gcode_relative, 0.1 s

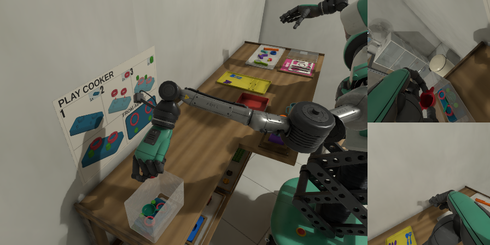R 430 -342 306, 60 48 -64, 69 -72 10, 96, tips 15 -12 123, 21 106 124, 4 106 125, -13 107 122, -28 104 102. L 541 667 142, -11 2 -99, -7 -100 -2, 17, tips 17 -24 107, 17 -68 108, 6 -45 64, -10 -42 58, -22 -41 52. Base. Camera 244 1021 650, 40 -70 -60, -87 -49 0

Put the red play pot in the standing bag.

T2 G91 G1 X-2.2 Y3.4 Z-5.3 A-0.6 B0.3 C0.1 S2.4
